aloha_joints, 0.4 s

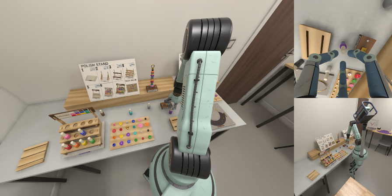R joints 53 28 124 10 25 -18, 234 -325 907, 0 0 -100, 72 -69 0, 29, tips 0 -22 147, 19 11 147, -19 11 146. Torso joints 307. Base. Head -43 49. Camera 27 157 1557, 48 -45 -75, -68 -73 0
[0.921, 0.489, 2.159, 0.178, 0.438, -0.313, 0.20, 0.000, -0.022, 0.147, 0.019, 0.011, 0.147, -0.019, 0.011, 0.146, 0.307, 0.000, 0.000, 0.000, -0.751, 0.851]

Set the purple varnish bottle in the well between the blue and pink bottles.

[0.916, 0.553, 2.154, 0.202, 0.379, -0.334, 0.14, 0.000, -0.018, 0.146, 0.015, 0.009, 0.146, -0.016, 0.009, 0.146, 0.307, 0.000, 0.000, 0.000, -0.749, 0.851]
